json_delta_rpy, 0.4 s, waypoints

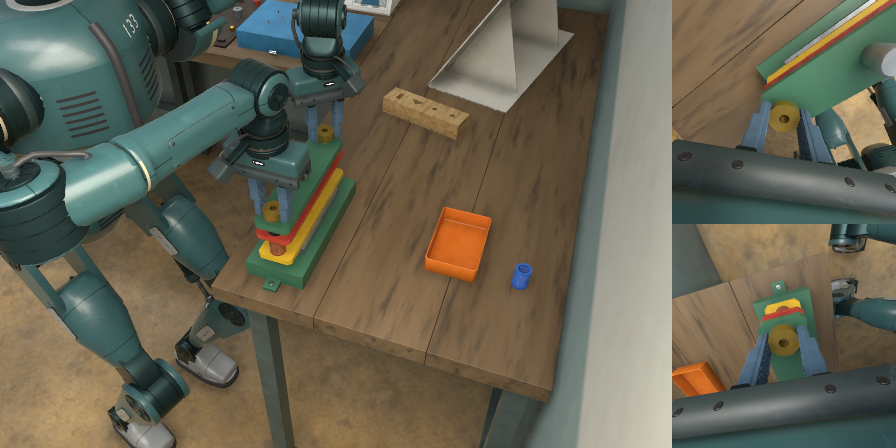R 396 21 143, -1 1 -100, -98 -18 0, 31. L 352 222 143, -1 0 -100, -57 -82 1, 31. Base. Camera 845 -474 765, -40 59 -70, 84 55 -2

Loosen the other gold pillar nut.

{"right": {"position": {"x": 0.9, "y": -2.0, "z": -0.9}, "rotation": {"roll": 0.2, "pitch": -0.2, "yaw": 50.1}, "grip": 0.20}, "left": {"position": {"x": 0.8, "y": -0.8, "z": -0.9}, "rotation": {"roll": 0.5, "pitch": -0.3, "yaw": 49.7}, "grip": 0.20}, "base": {"forward": 0.0, "left": 0.1, "turn_left": 0.0}}
